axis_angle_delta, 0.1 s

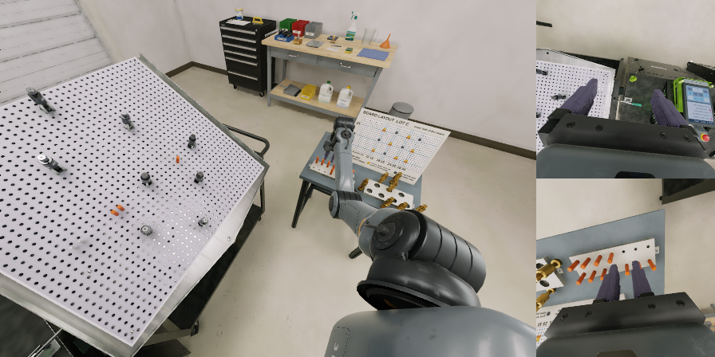R 254 -794 935, 2 -3 -100, 100 -2 2, 24. L 383 261 1338, 0 0 -100, 0 100 0, 94. Base. Head -60 52. Camera 198 -65 1610, 31 -53 -79, -86 -51 0

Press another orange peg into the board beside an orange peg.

right position: -3.0 -0.6 -2.3; rotation: 0.56 0.64 0.53 1.9
left position: 0.0 0.0 0.0; rotation: 1.00 -0.05 0.02 0.1
base: 0.0 0.0 0.0
head: 0.1 0.0
